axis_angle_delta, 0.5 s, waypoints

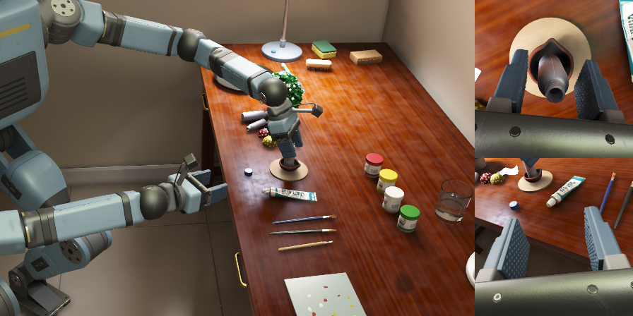R 682 194 137, 26 96 -14, 97 -26 0, 56. L 697 532 77, 40 9 -91, 23 -97 0, 48. Camera 1367 -726 1014, -46 68 -57, 80 59 6

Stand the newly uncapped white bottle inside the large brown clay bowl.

left position: -0.7 -0.2 2.6; gripper: 5.4
